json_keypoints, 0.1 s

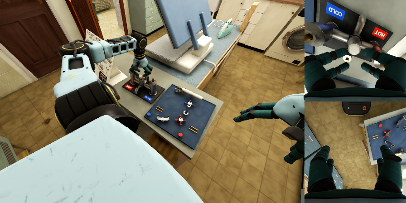R 411 -18 332, 0 0 -100, 0 100 0, 112, tips 19 -66 131, 19 66 131, -19 66 131, -19 -66 131. L 392 586 116, 0 0 -100, -65 76 0, 28, tips 19 22 109, 19 -23 109, -19 -21 109, -19 21 109. Base. Head 54 53. Camera 97 62 636, 35 48 -81, 81 -59 0
{"right": {"points": [411.3, -18.1, 452.1, 411.1, -84.2, 332.2, 411.0, 47.5, 332.0], "thumb": [18.6, -65.8, 131.2], "index": [18.6, 65.7, 131.2], "middle": [-18.6, 65.7, 131.2], "ring": [-18.6, -65.7, 131.2]}, "left": {"points": [391.6, 586.3, 236.0, 375.8, 604.3, 116.0, 407.4, 567.7, 116.0], "thumb": [18.6, 21.5, 109.1], "index": [18.6, -23.0, 109.3], "middle": [-18.6, -20.8, 109.1], "ring": [-18.6, 21.2, 108.8]}, "base": [0.0, 0.0, 0.000], "head": [0.942, 0.933]}

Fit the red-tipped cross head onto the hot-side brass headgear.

{"right": {"points": [411.4, -18.0, 451.9, 411.2, -84.0, 332.0, 411.1, 47.7, 331.8]}, "left": {"points": [392.5, 577.3, 251.6, 377.2, 594.8, 131.6, 407.8, 559.3, 131.6], "thumb": [18.5, 21.4, 109.1], "index": [18.6, -21.9, 109.0], "middle": [-18.6, -21.1, 109.3], "ring": [-18.6, 21.7, 108.6]}}
